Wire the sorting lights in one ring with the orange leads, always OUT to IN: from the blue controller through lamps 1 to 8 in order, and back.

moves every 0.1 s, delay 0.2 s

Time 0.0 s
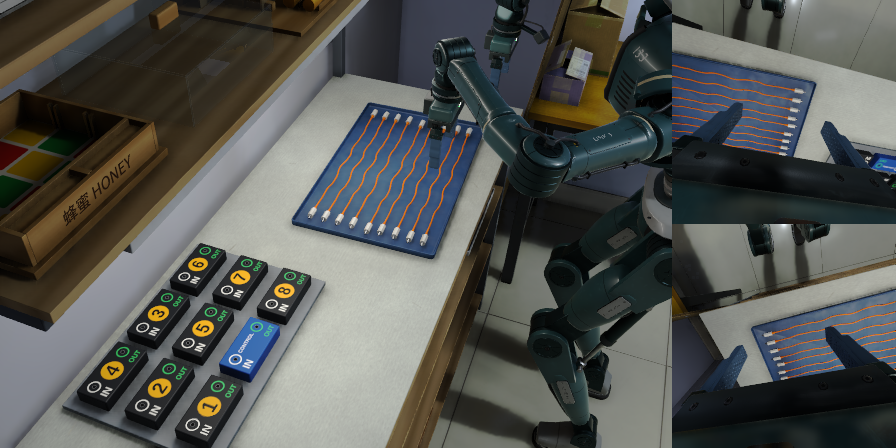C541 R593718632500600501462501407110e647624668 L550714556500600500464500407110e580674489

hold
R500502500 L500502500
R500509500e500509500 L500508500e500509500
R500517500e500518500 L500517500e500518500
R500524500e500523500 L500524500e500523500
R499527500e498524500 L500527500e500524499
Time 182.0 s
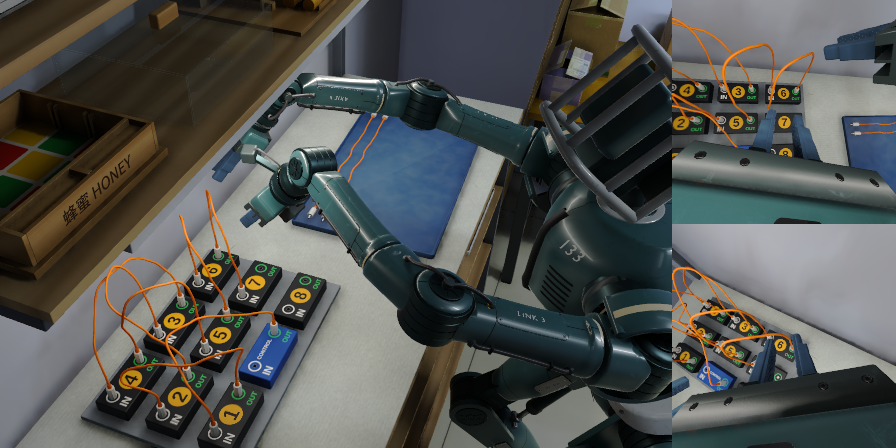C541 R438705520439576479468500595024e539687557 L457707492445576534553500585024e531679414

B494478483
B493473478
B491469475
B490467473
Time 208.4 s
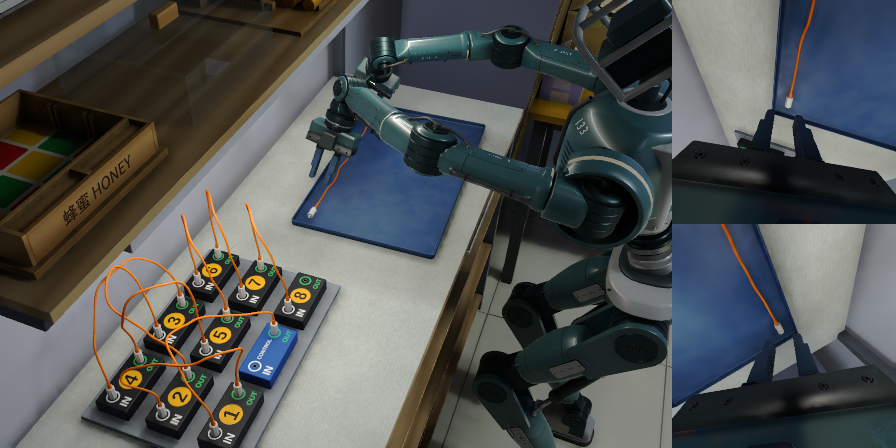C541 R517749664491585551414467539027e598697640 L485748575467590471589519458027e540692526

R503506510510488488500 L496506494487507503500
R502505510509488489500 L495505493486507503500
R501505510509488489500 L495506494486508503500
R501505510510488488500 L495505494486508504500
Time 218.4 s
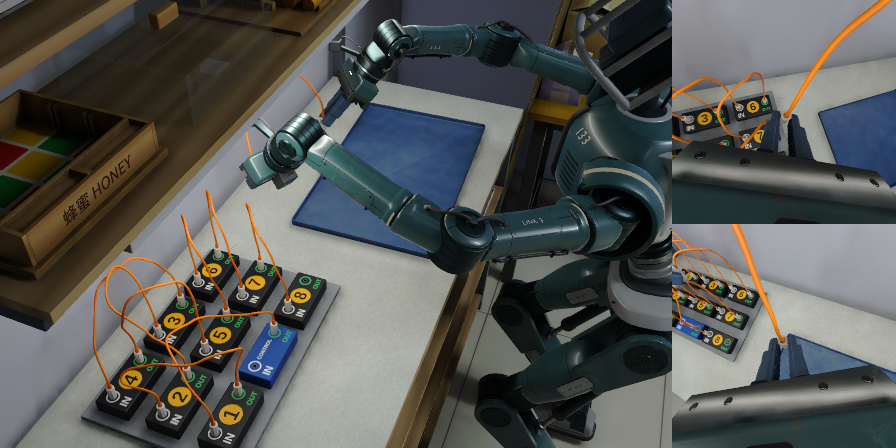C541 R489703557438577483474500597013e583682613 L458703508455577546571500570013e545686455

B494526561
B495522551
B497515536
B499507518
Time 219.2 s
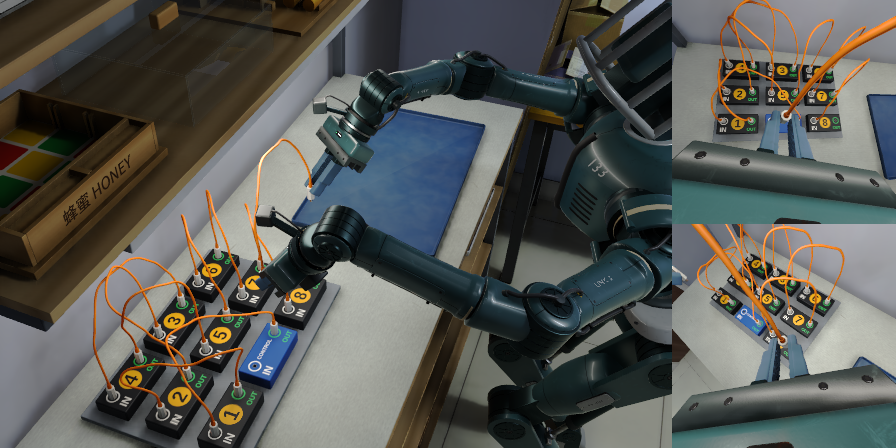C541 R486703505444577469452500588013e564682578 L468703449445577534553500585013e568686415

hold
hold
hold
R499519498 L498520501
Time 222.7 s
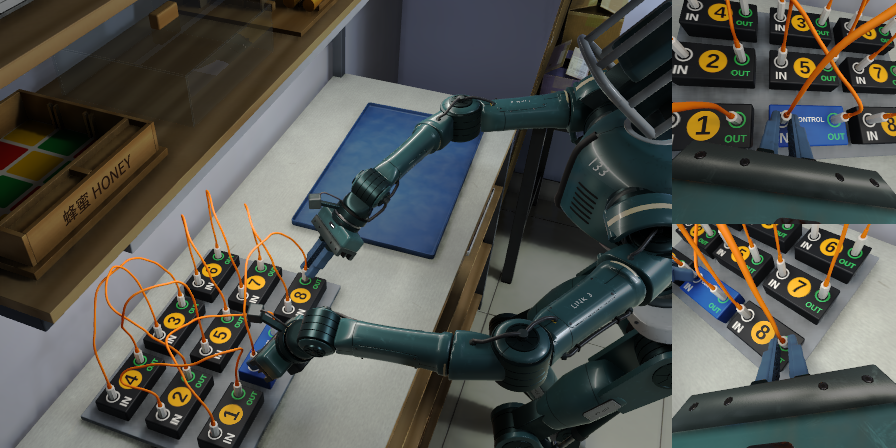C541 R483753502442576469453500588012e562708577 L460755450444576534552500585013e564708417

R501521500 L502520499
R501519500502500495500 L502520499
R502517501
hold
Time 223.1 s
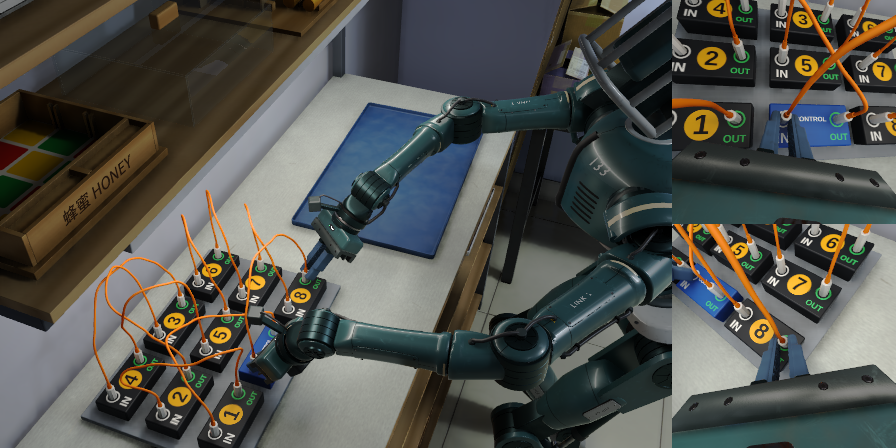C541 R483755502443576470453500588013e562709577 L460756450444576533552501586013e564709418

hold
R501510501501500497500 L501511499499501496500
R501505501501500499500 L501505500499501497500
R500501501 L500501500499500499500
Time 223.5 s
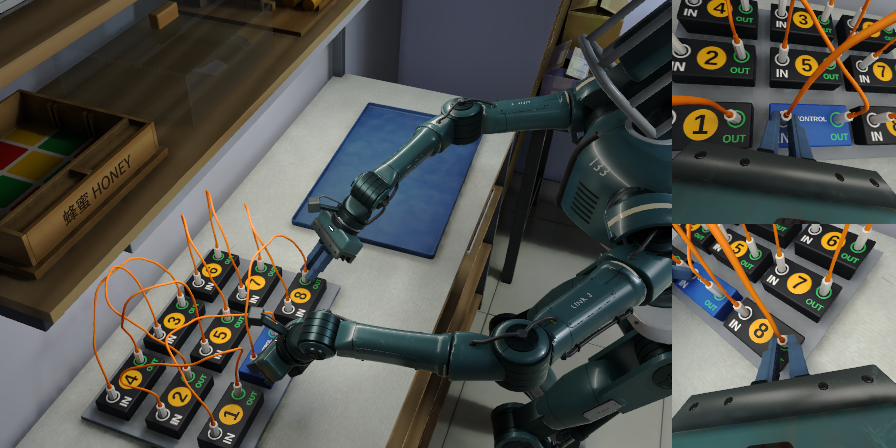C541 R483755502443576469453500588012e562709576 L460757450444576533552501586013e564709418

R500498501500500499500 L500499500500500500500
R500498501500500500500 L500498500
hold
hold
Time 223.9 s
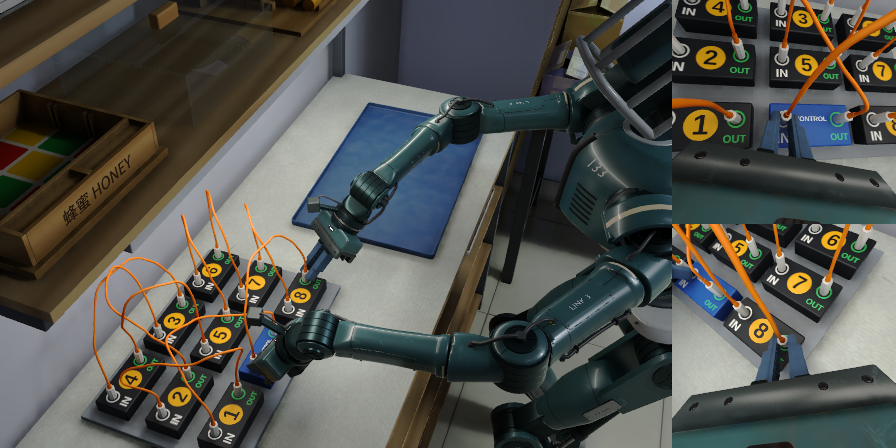C541 R483755502444577469453500588012e562709577 L460757450445576534552500585013e564709417

R500498501500500500512 L500498500500500500511
hold
R501499500
hold
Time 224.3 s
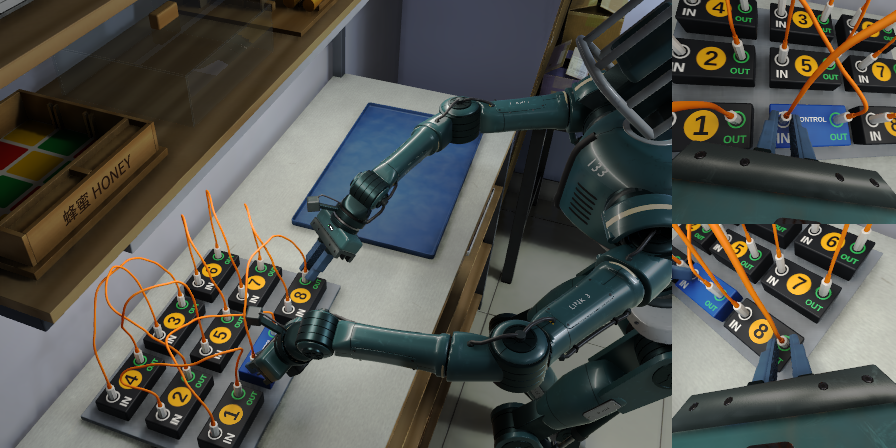C541 R482755502444577469453500588017e562708577 L460756450445577534552500585017e564709418

R501498500 L502498500
R507481503 L509481500e507486489
R512461506 L516462499e512479482
R510448505 L515448501
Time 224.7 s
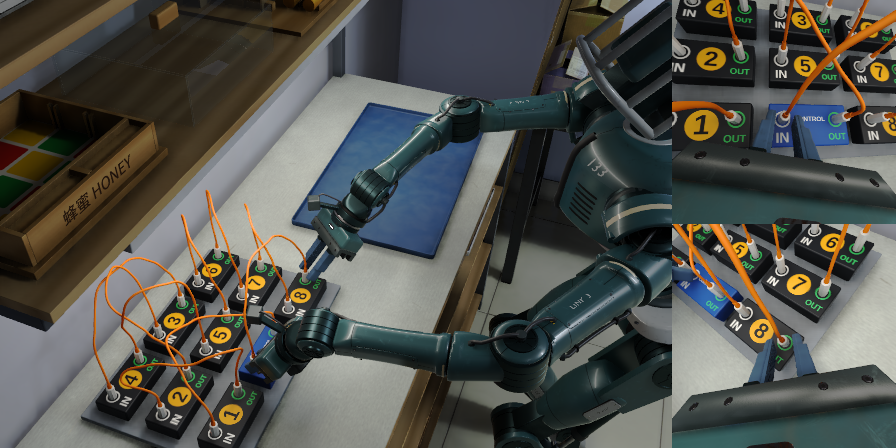C541 R483754502444577470453500588024e562708578 L461755450445577534552500585024e564709417

R504446501 L508446504
R500446499 L501445504
R500444499 L500445502
R500443500499500500500 L500444500
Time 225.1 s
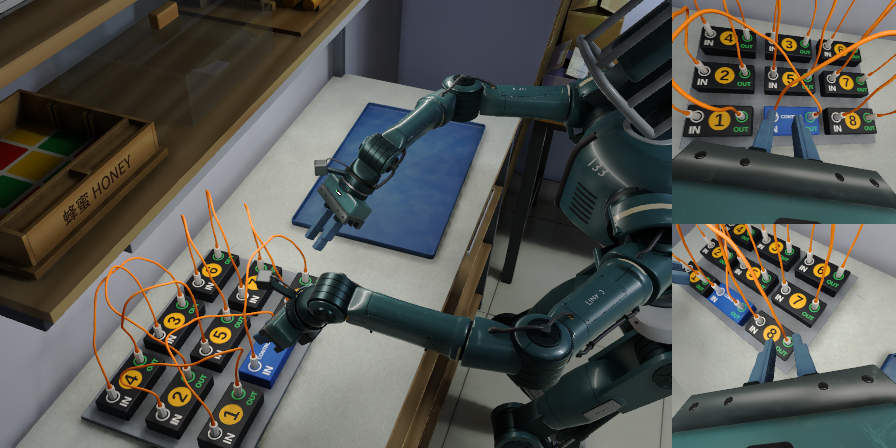C541 R486735504443577470453500588024e562698582 L466736450445576534552500585024e568700412

R502444499 L502445499
R513450498 L513450498
R527457495 L526458496
R540468493 L540469494
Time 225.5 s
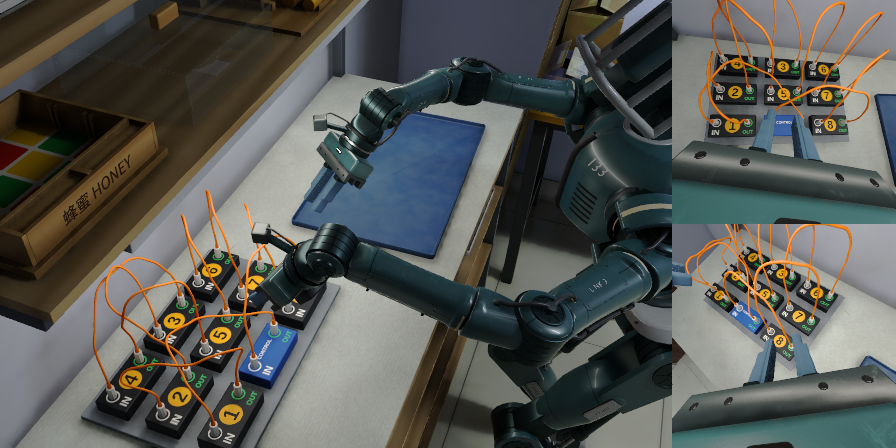C541 R487709504444577469453500588024e563686579 L467710451445577534552500585024e567691415

R547481492 L548482493
R543491493 L544492493e531500472
R533497495 L533497495
R518500498 L518500498
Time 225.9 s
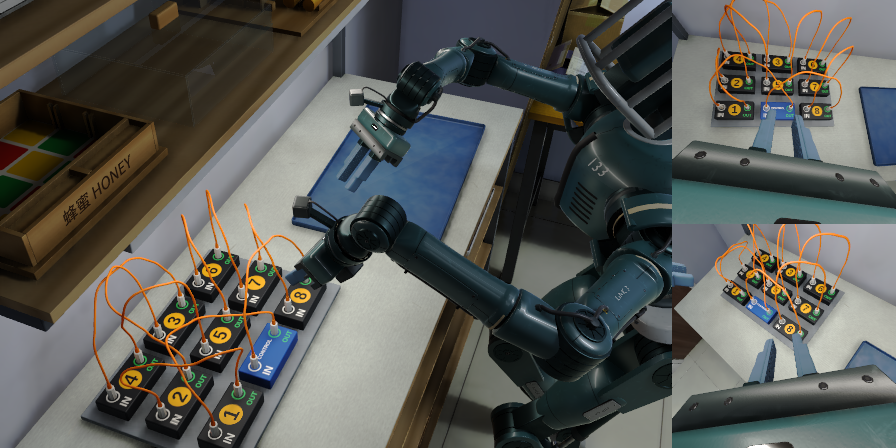C541 R504697502443576470453500588024e565678584 L484698448445576533552500585024e576687406

L506501500
hold
hold
L500501500
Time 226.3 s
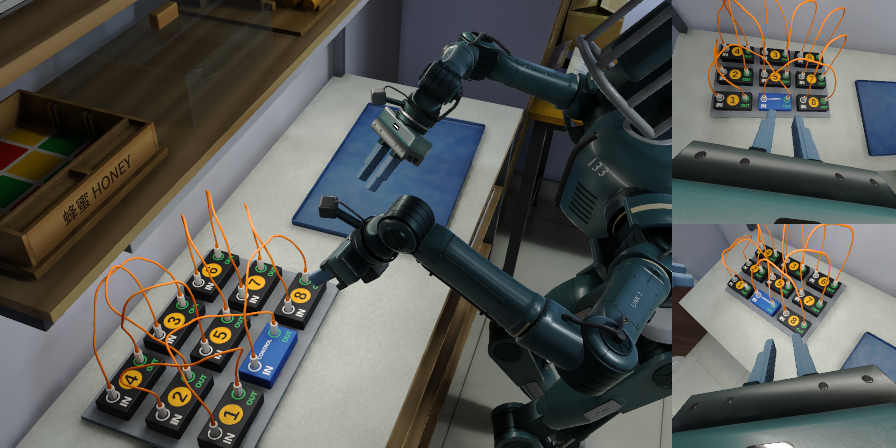C541 R511696501443577470453500588024e566676587 L491698448445576534552500585024e583687401

hold
R500501499 L500501500
L500501500
hold
hold
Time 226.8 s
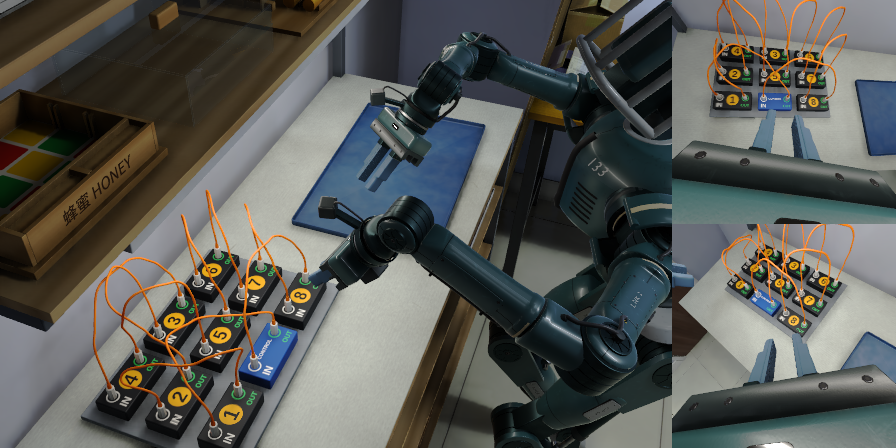C541 R511696501444577470453500588024e566676587 L491698448445576534552500585024e583687401

hold
hold
hold
hold
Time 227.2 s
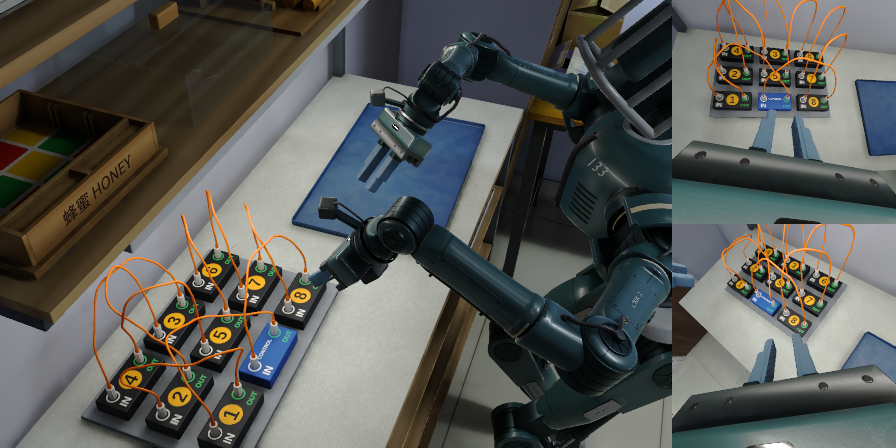C541 R511697501444577470453500588024e566676587 L491698448445576534552500585024e583688401

hold
hold
hold
hold
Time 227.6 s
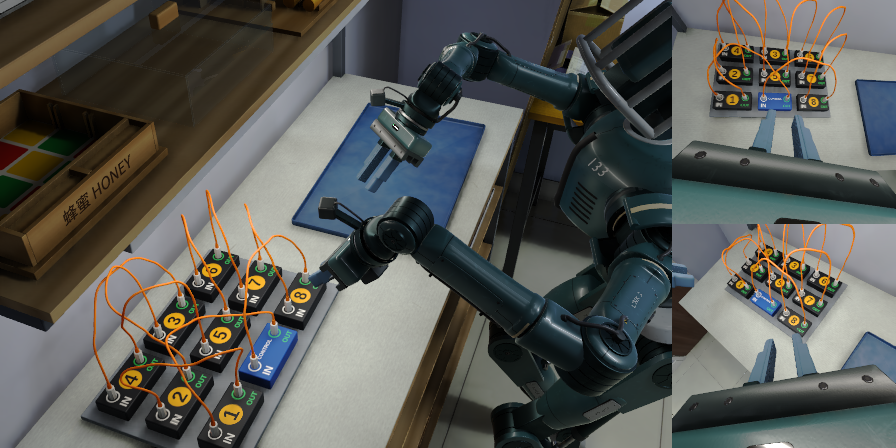C541 R511697501444577470453500588024e566676587 L491698448445576534552500585024e583688401

done
